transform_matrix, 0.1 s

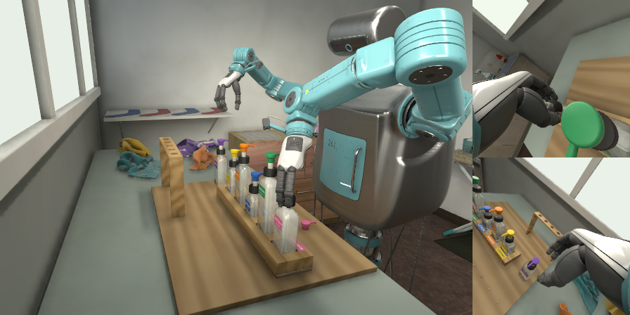R 391 -342 313, -6 19 -98, 95 32 0, 44, tips 15 17 124, 24 77 125, 6 76 126. L 439 204 177, 0 0 -100, -56 -83 0, 29, tips 16 -24 124, 24 -66 125, 6 -69 125. Base. Camera 749 745 447, -32 -90 -28, -94 33 2
right matrix: -0.310 0.948 -0.064 0.391 0.929 0.317 0.193 -0.342 0.204 0.000 -0.979 0.313; gripper: 0.044; thumb: 0.015 0.017 0.124; index: 0.024 0.077 0.125; middle: 0.006 0.076 0.126
left matrix: 0.828 -0.561 -0.002 0.439 -0.561 -0.828 -0.003 0.204 0.000 0.003 -1.000 0.177; gripper: 0.029; thumb: 0.016 -0.024 0.124; index: 0.024 -0.066 0.125; middle: 0.006 -0.069 0.125
base: 0.000 0.000 0.000

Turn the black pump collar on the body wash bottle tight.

right matrix: -0.308 0.949 -0.063 0.391 0.930 0.315 0.192 -0.342 0.202 0.001 -0.979 0.312; thumb: 0.015 0.018 0.124
left matrix: 0.467 -0.884 -0.003 0.439 -0.884 -0.467 -0.001 0.204 -0.001 0.003 -1.000 0.176; gripper: 0.010; thumb: 0.017 -0.042 0.120; index: 0.023 -0.059 0.123; middle: 0.006 -0.060 0.123
